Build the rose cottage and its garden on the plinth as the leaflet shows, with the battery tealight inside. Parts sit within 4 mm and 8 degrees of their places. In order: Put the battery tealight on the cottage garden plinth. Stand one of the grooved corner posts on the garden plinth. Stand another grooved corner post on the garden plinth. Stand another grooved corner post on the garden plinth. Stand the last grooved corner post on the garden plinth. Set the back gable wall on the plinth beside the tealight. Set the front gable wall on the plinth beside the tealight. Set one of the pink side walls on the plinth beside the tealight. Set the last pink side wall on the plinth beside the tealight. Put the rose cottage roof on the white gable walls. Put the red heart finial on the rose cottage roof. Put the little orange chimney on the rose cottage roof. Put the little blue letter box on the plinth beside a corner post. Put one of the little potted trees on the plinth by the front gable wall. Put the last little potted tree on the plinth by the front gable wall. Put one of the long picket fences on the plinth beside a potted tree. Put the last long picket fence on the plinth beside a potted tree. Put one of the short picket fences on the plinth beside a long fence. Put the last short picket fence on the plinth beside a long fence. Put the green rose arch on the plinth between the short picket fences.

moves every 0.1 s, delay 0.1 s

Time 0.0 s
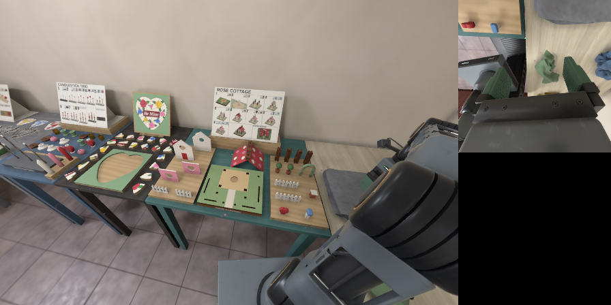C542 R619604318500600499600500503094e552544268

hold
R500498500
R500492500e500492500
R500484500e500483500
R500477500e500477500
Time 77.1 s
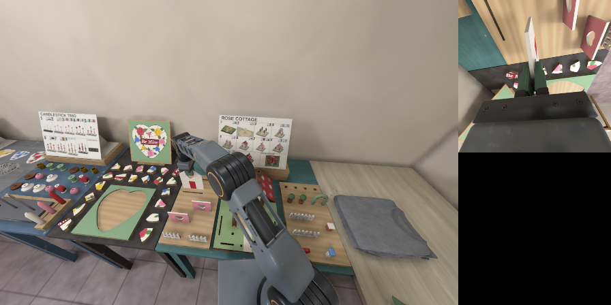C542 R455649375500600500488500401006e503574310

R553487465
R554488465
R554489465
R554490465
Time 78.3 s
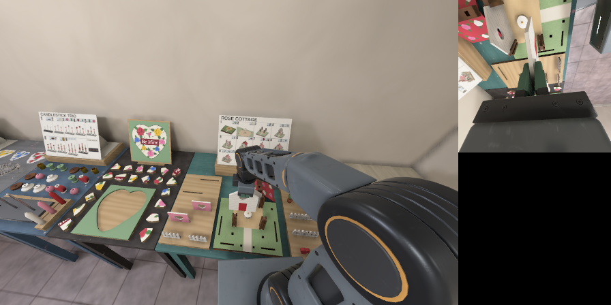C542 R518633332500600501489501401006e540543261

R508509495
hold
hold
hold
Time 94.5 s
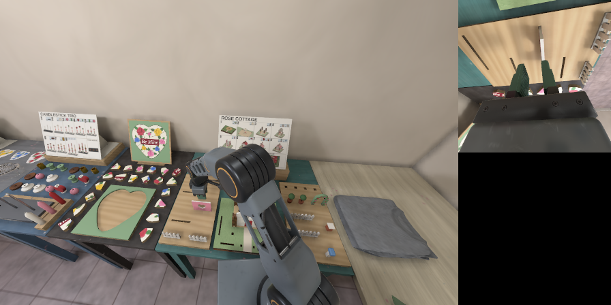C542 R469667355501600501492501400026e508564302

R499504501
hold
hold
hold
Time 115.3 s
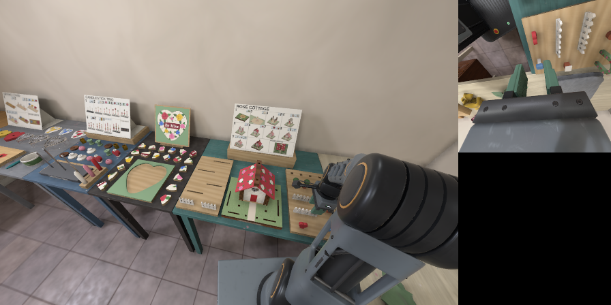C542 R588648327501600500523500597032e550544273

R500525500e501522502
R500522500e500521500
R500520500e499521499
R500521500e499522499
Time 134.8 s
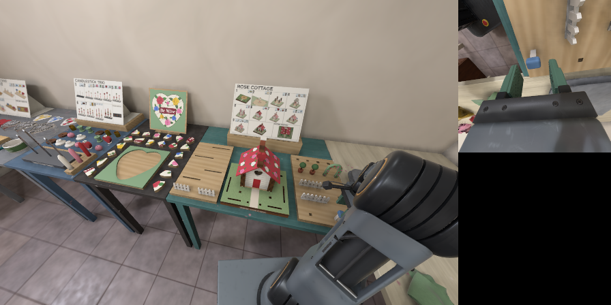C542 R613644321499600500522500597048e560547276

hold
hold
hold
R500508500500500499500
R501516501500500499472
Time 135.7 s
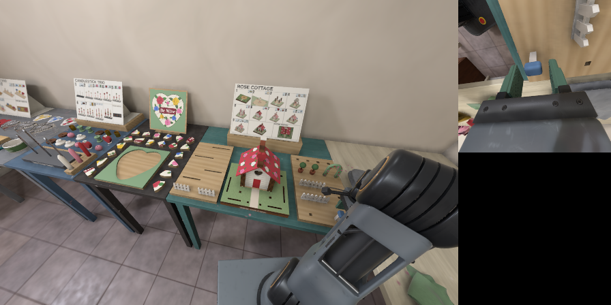C542 R614651321501600499522500597046e563548279

hold
hold
hold
R500499500
R500493501500500500490
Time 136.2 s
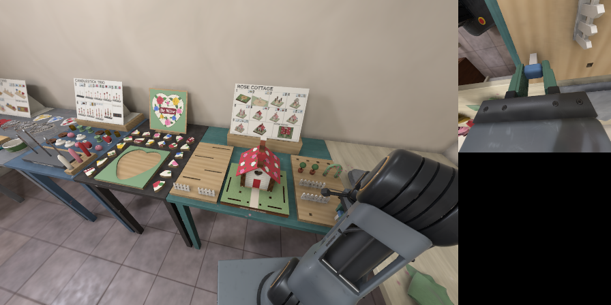C542 R614652321501600500522500597028e564549279

R500486501
R500483500
R500485500
R500491500
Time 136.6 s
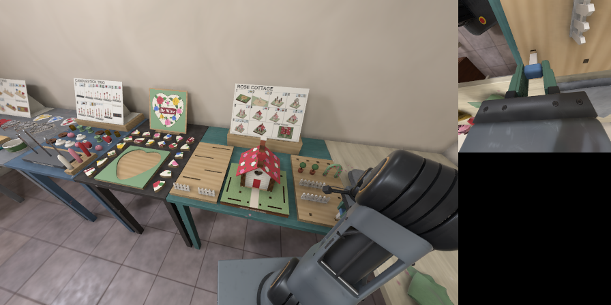C542 R614648321501600500522500597028e562547277

hold
R500499500
hold
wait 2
R500490500
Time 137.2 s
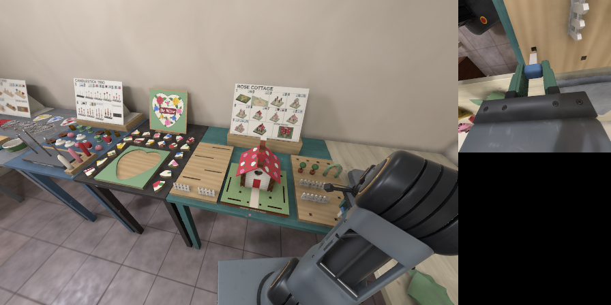C542 R614645321501600499522500597027e560547276

R499478502
R493464509
R486461518
R476473531
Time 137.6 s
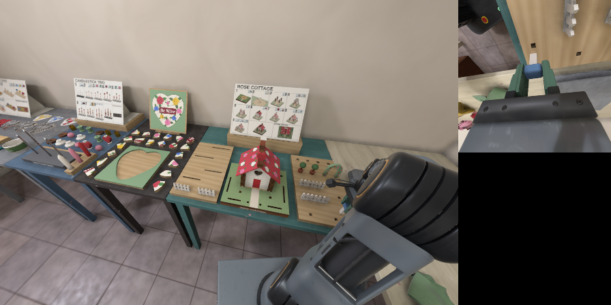C542 R613637322501600500522500597027e557546274

R468492542
R464507548
R464513548
R464516547
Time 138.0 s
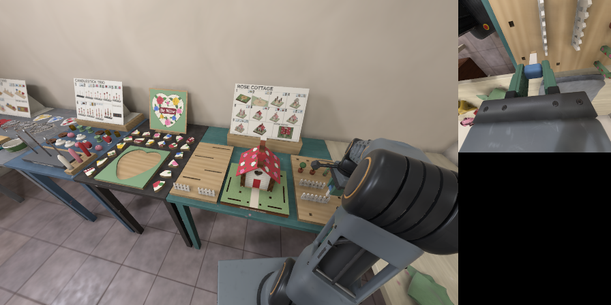C542 R601631338501600499522501597027e554546277

R464517547
R464517548
R464517548
R465516546
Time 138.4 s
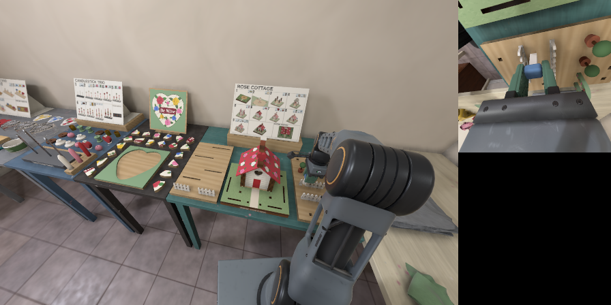C542 R587637358501600499522501597027e554550289

R468515542
R476512533501500501500
R483509522
R492504511
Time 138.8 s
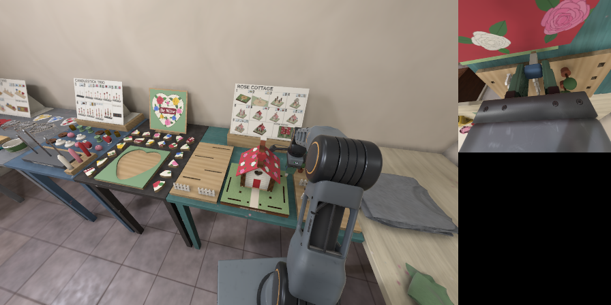C542 R574643375501600499522501597027e552556302

hold
hold
hold
hold
R500502500
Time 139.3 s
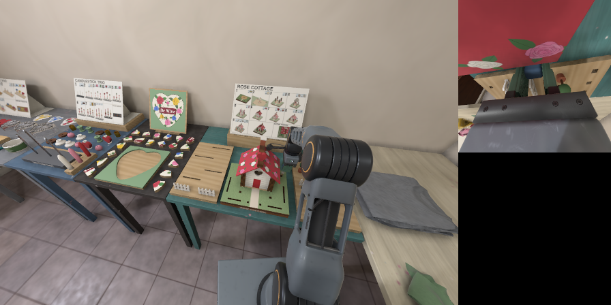C542 R572644378500600500522500597027e552557304

R499504501
R499506501
R500506501
R500506500
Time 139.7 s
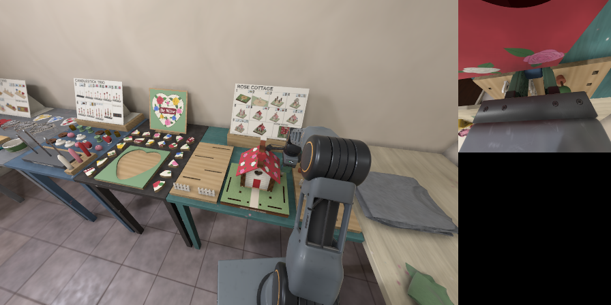C542 R572646378500600500522500597027e552558305

R500506500
R500506500
R500509500
R500500500
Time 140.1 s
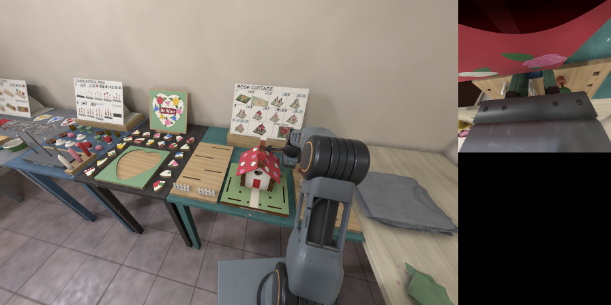C542 R572647379500600500522500597027e552558306

hold
hold
hold
hold
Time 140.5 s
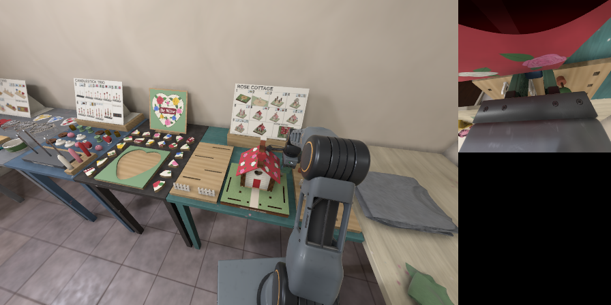C542 R572647378500600500522500597027e552558305

hold
R499501499
R499501498
R500503498
R500505499
R500506499500500500500
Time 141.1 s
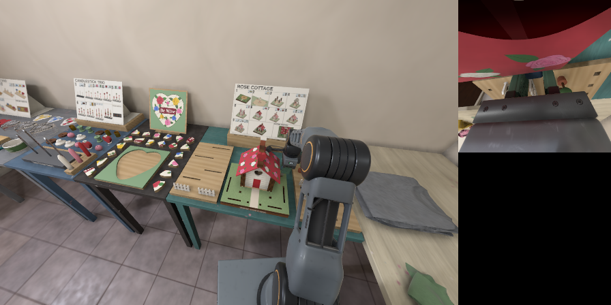C542 R572647378501600500522500597027e552558305

R500506500
R500506500
R500505500
hold
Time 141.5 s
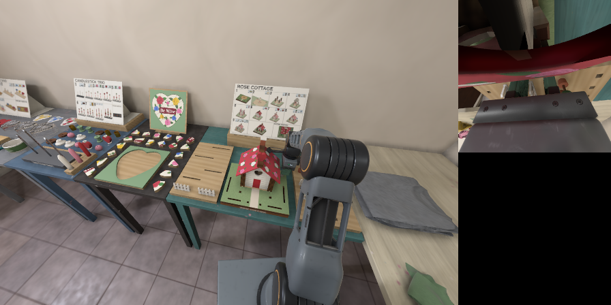C542 R572650378501600500522500597027e552559306

hold
R500501500500500500514
hold
hold
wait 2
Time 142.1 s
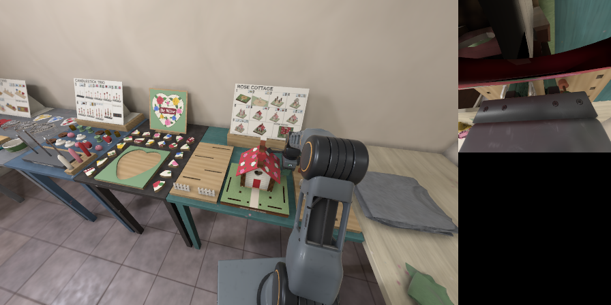C542 R572650378501600500522500597027e552559306

hold
hold
hold
R500489500
R500479500500501500511
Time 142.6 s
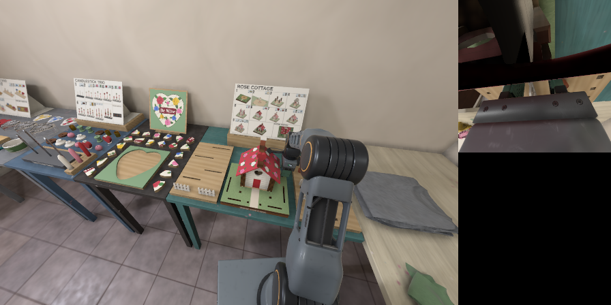C542 R572650378501600500522500597041e552559306

R503474500502506501500
R507478501504513502500
R511485502506520504500
R513494503507525505500
